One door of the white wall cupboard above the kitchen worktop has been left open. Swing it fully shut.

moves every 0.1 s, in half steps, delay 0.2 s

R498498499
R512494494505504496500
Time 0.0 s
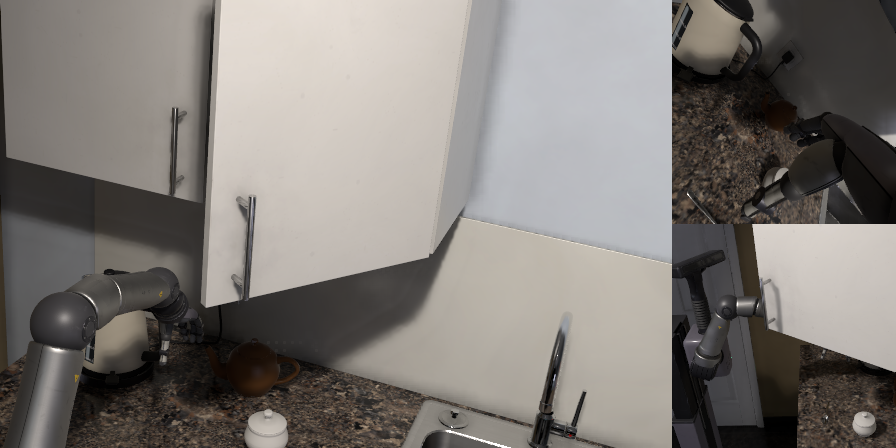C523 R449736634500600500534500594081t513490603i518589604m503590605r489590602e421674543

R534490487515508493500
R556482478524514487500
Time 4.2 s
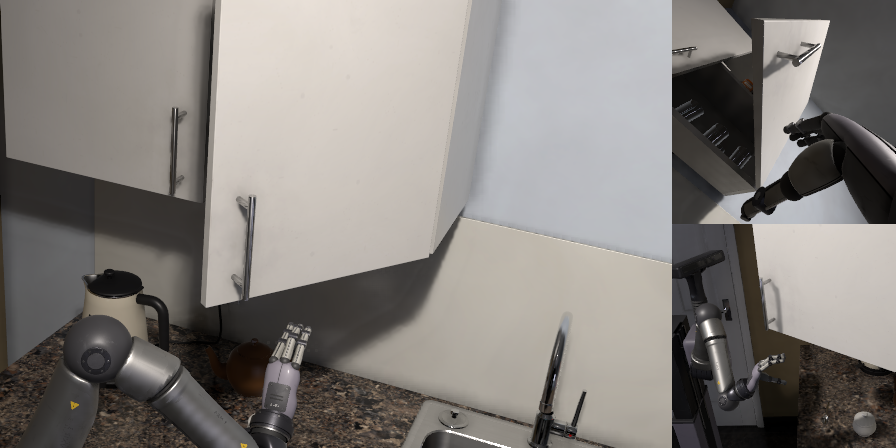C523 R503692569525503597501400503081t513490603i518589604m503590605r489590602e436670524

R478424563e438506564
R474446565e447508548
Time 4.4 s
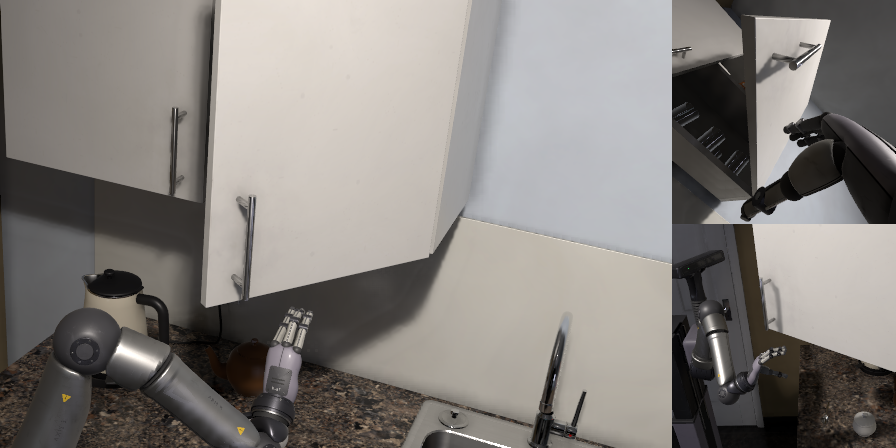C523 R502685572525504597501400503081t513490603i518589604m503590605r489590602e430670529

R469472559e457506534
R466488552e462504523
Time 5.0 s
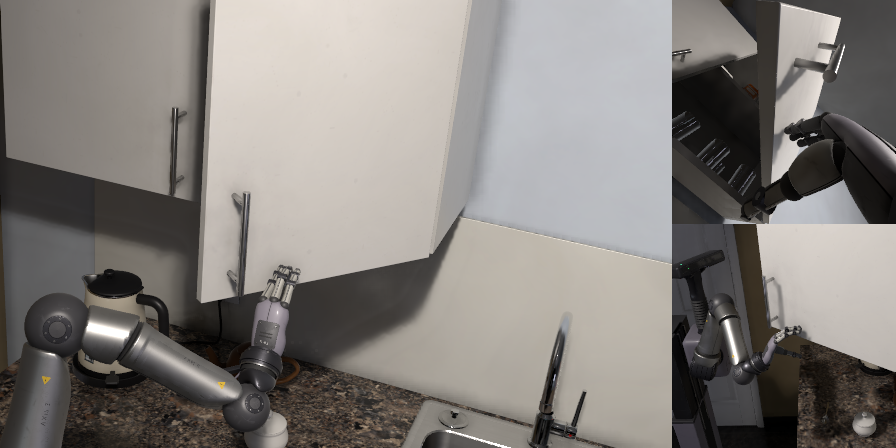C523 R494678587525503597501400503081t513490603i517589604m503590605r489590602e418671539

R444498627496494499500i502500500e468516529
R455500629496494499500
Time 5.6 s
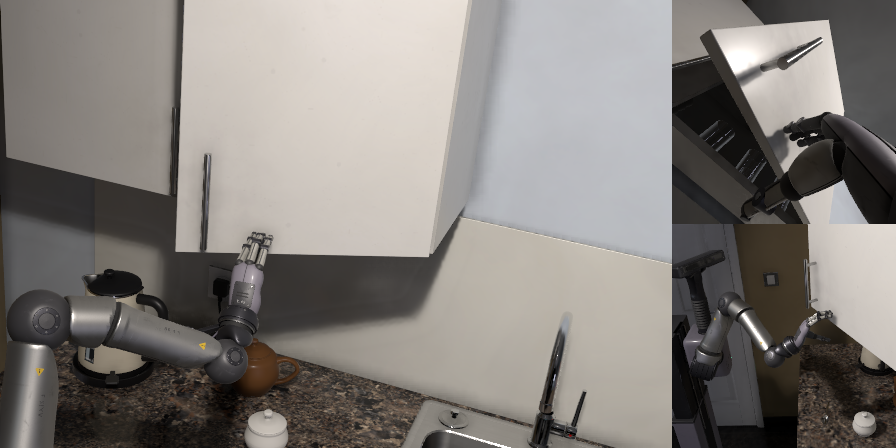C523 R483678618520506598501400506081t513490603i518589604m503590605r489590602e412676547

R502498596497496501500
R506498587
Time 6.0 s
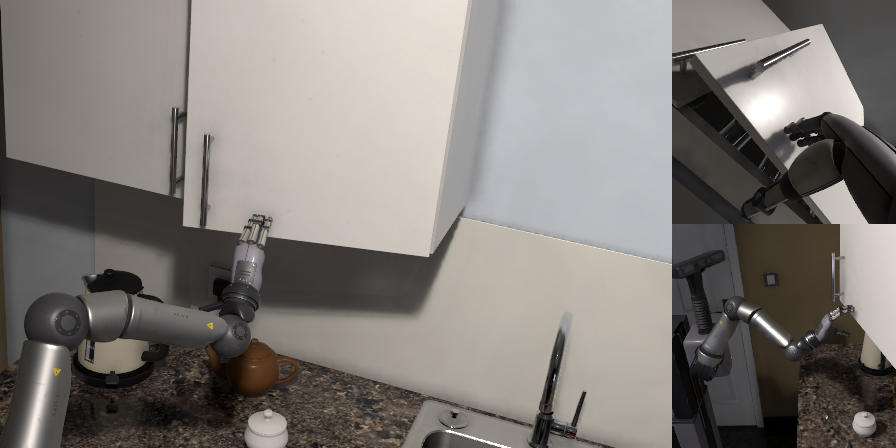C523 R483678636518508598501400508081t513490603i517589604m503590605r489590602e418679552

R511498558
R509498550
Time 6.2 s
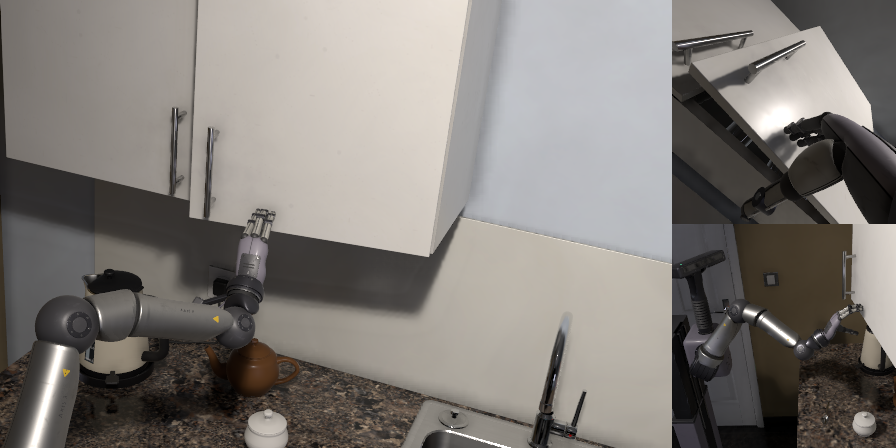C523 R484678642518508598501400508081t513490603i517589604m503590605r489590602e421682555

R509498540
R506498531498500499500
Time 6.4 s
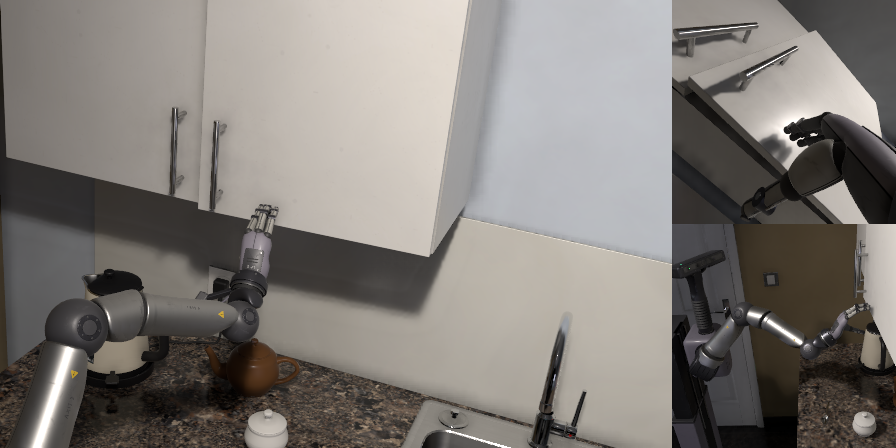C523 R485678647517508598501400508081t513490603i517589604m503590605r489590602e423684557

R502498518
R500496507
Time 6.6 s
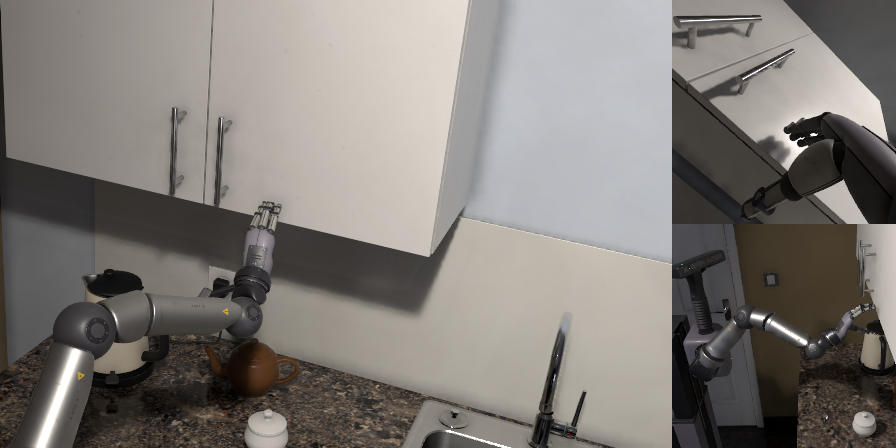C523 R486678650517508598501400508081t513490603i517589604m503590605r489590602e425686558

R499496502500500500500
hold
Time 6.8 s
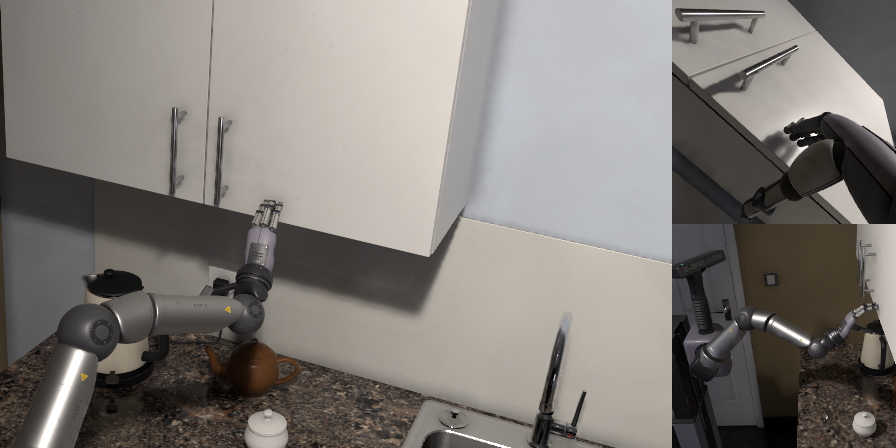C523 R486678651517508598501400508081t513490603i517589604m503589605r489590602e426686558

R497500501
hold
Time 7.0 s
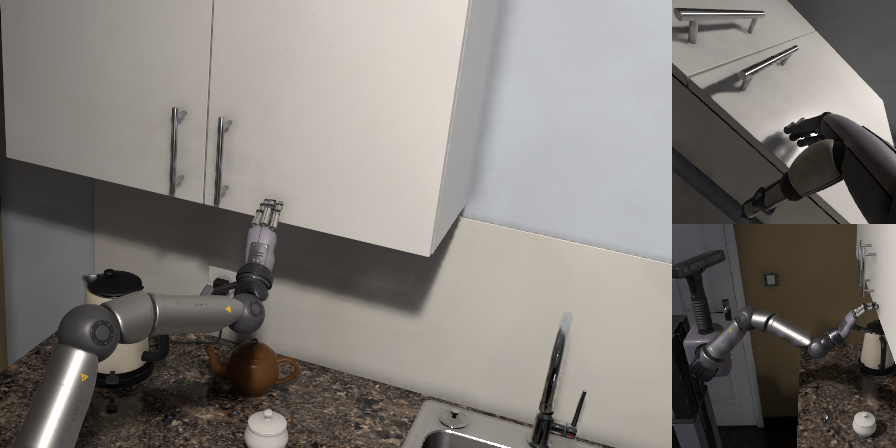C523 R486678651517508598501400508081t513490603i517589604m504590605r489590602e426686558

R492500490
R487500469
R478502444
R468506420
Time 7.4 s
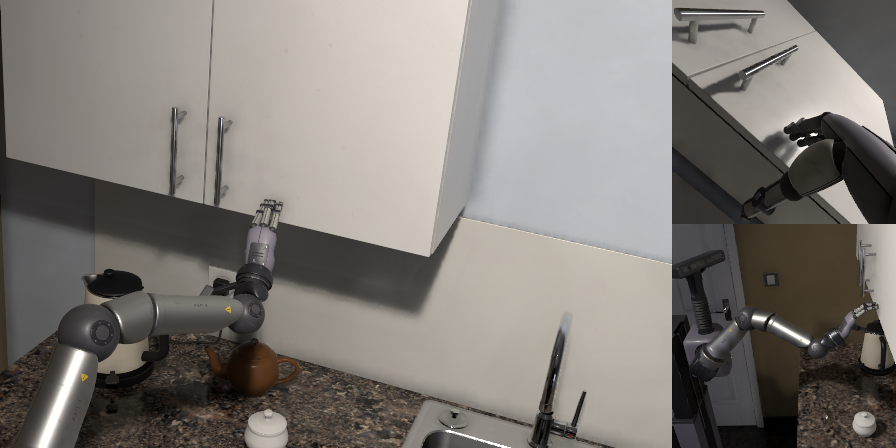C523 R486678650517509598501400508081t513490603i517589604m503590605r489590602e425685558

R462514408
R462524403e457460453
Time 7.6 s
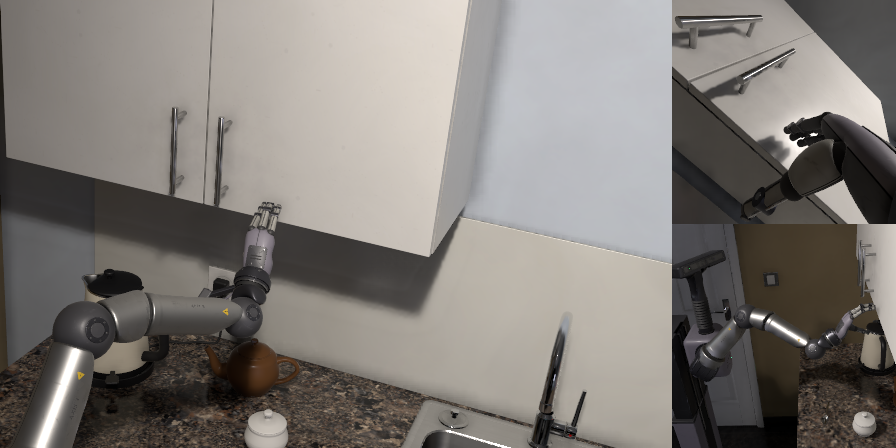C523 R485679646517509598501400508081t513490603i517589604m503590605r489590602e421682555

R467532411e470464452
R471532426e481472460
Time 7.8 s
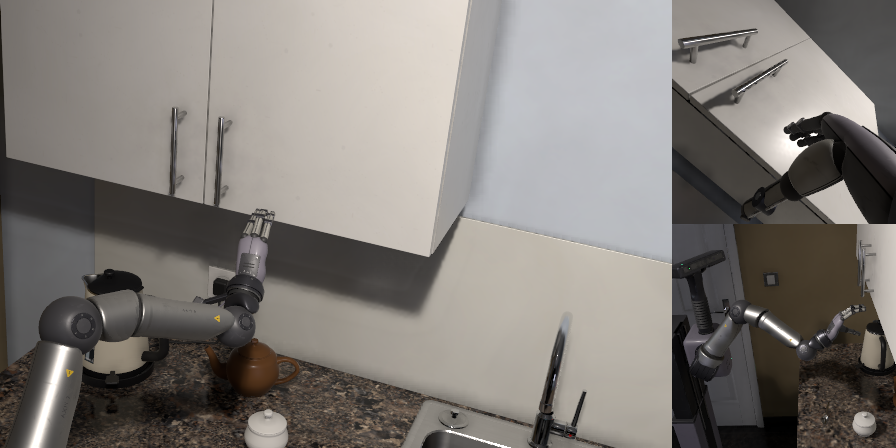C523 R481680638517508598501400508081t513490603i517589604m503590605r489590602e417679551

R478524451
R487514474
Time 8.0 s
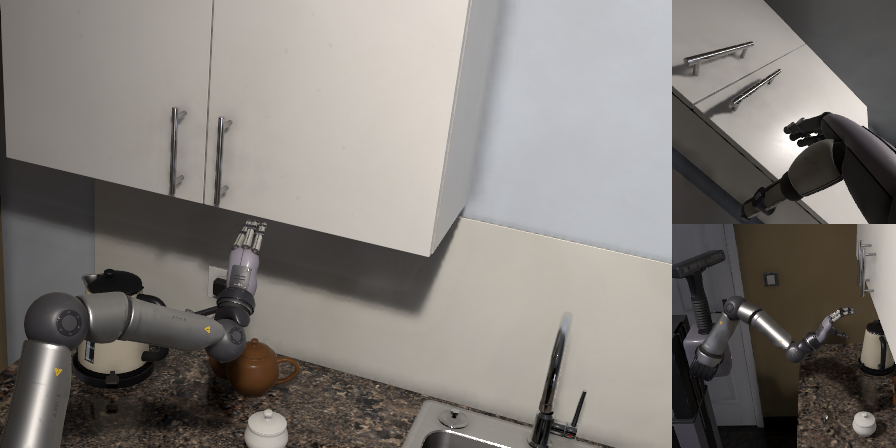C523 R479683630517508598501400508081t513490603i517589604m503590605r489590602e415676547

hold
hold
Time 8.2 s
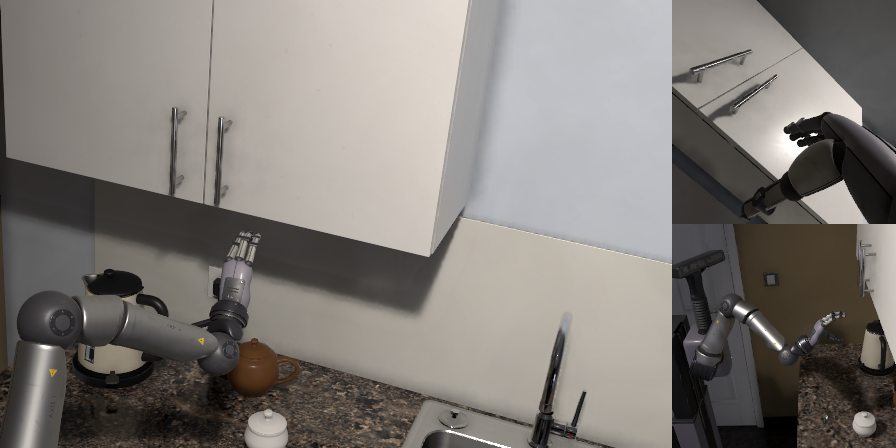C523 R477685626517508598501400508081t513490603i517589604m503590605r489590602e414675546

hold
hold
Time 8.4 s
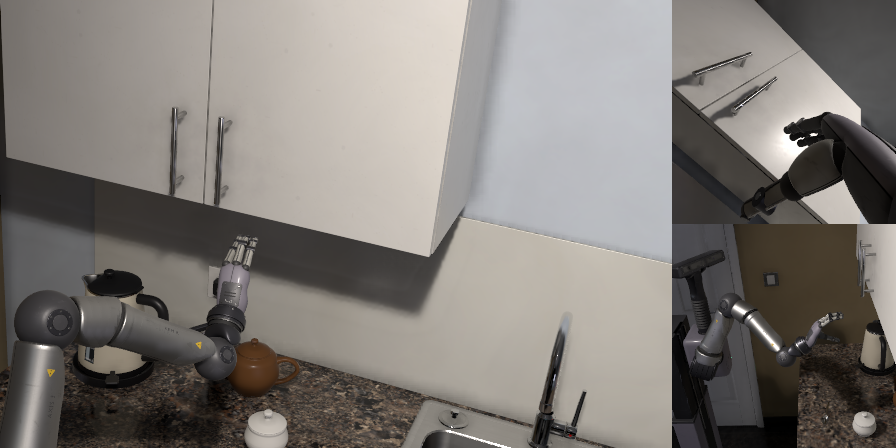C523 R477685625517508598501400508081t513490603i517589604m503590605r489590602e414675546

hold
hold
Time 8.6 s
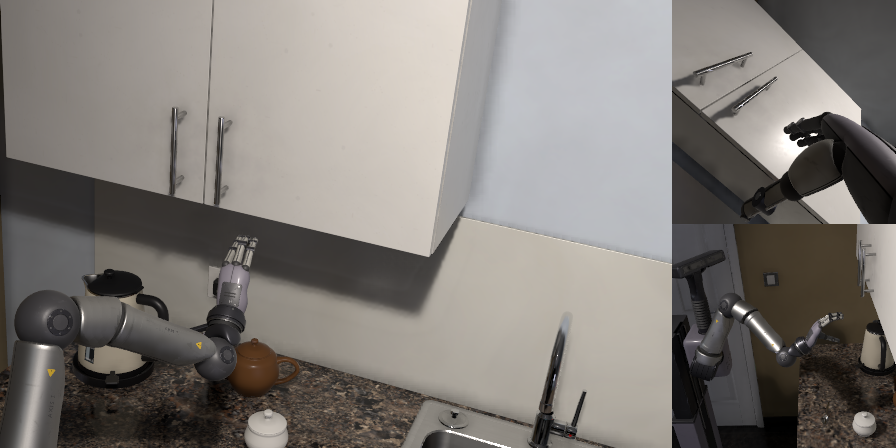C523 R477686625517508598501400508081t513490603i517589604m503590605r489590602e414675546

hold
hold
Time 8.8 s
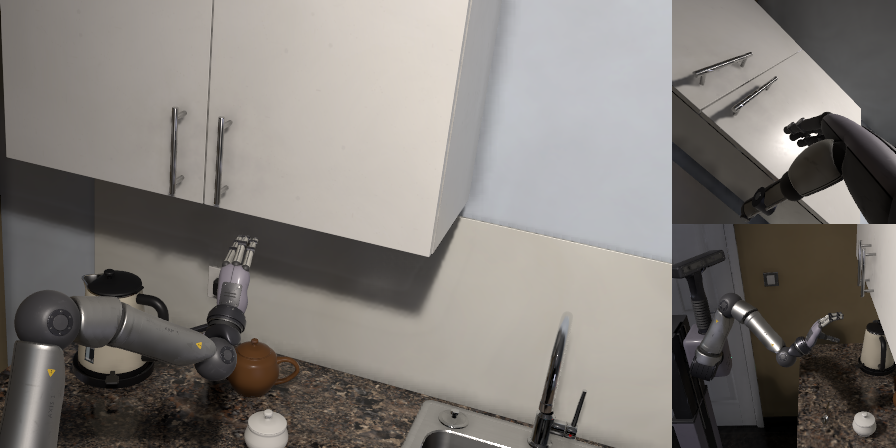C523 R477685625517509598501400508081t513490603i517589604m503590605r489590602e414675546

hold
hold
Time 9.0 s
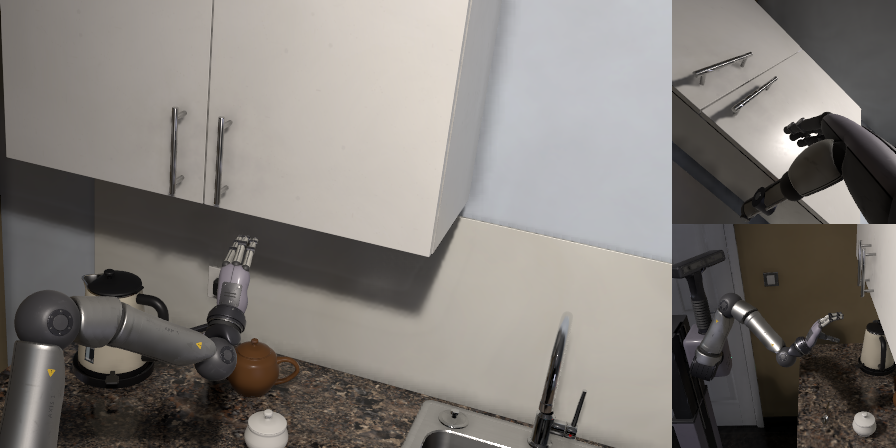C523 R477686625517509598501400508081t513490603i517589604m503590605r489590602e414675546

hold
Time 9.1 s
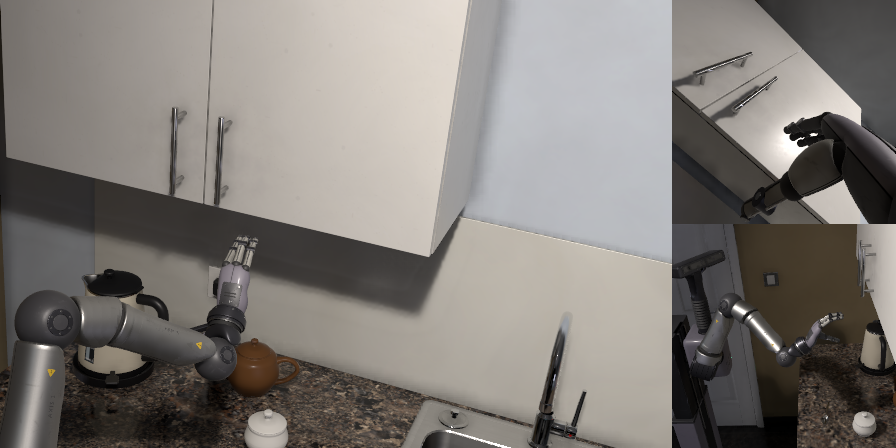C523 R477686625517509598501400508081t513490603i517589604m503590605r489590602e414675546

hold
hold
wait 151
done
